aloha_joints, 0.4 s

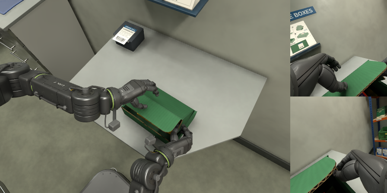R joints -3 13 -26 114 -32 -51 116, 521 -114 143, 71 50 -50, 59 -81 1, 0, tips 15 34 104, 14 48 107, 3 46 106, -10 46 101, -23 55 91. L joints 47 34 -71 122 2 -68 80, 507 2 229, 36 -32 -88, -91 10 -41, 40, tips 12 -13 104, 18 -66 105, 3 -66 105, -11 -66 102, -23 -68 92. Torso joints 836. Base. Camera 329 -186 751, 30 35 -89, 65 -76 -8
[0.822, 0.589, -1.232, 2.126, 0.037, -1.188, 1.396, 0.49, 0.012, -0.013, 0.104, 0.018, -0.066, 0.105, 0.003, -0.066, 0.105, -0.011, -0.066, 0.102, -0.023, -0.068, 0.092, -0.055, 0.220, -0.449, 1.985, -0.561, -0.892, 2.017, 0.00, 0.015, 0.034, 0.104, 0.014, 0.048, 0.107, 0.003, 0.046, 0.106, -0.010, 0.046, 0.101, -0.023, 0.055, 0.091, 0.836, 0.000, 0.000, 0.000]

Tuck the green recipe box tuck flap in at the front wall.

[0.786, 0.584, -1.253, 2.100, -0.013, -1.154, 1.411, 0.50, 0.012, -0.013, 0.105, 0.018, -0.066, 0.106, 0.003, -0.066, 0.105, -0.010, -0.066, 0.102, -0.023, -0.067, 0.092, -0.053, 0.231, -0.446, 1.983, -0.537, -0.886, 2.012, 0.04, 0.015, 0.033, 0.104, 0.013, 0.050, 0.106, 0.003, 0.048, 0.105, -0.010, 0.048, 0.101, -0.023, 0.057, 0.091, 0.836, 0.000, 0.000, 0.000]
